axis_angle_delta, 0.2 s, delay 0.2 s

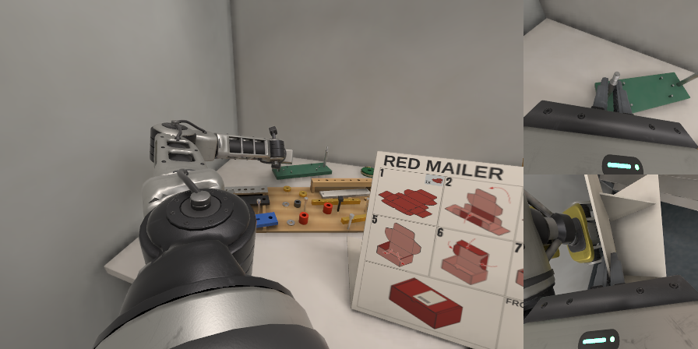R 242 -110 174, -47 35 -82, 87 0 -50, 3. L 339 767 70, 38 76 -53, 89 -45 0, 11. Base. Head 74 29. Camera 67 88 404, 25 84 -48, 96 -28 0

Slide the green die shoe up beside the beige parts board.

right position: -0.1 -0.1 0.1; rotation: 0.22 0.97 -0.05 0.4; gripper: 0.0
left position: -3.9 -3.2 0.3; rotation: -0.80 0.49 0.34 2.7; gripper: 0.0
base: 0.0 0.0 0.0
